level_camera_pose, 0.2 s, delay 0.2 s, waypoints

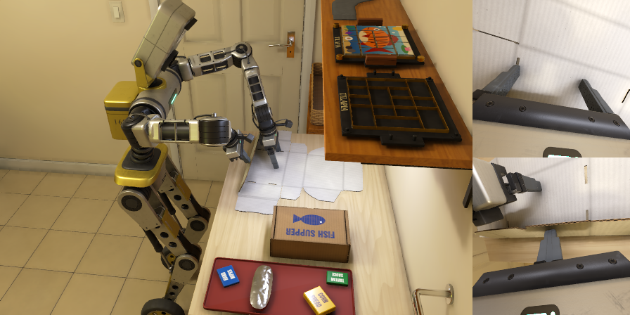R 5 995 1399, 43 87 24, -8 31 -95, 0. L 129 1043 1479, 27 96 -4, -15 0 -99, 110. Base. Camera 1060, -2 57 82, 100 4 0
R501749600543587524492531405000 L532761620527596496485500401110 B500500500

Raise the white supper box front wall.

R485754594526596507480512403000 L532764620526597496484500401110
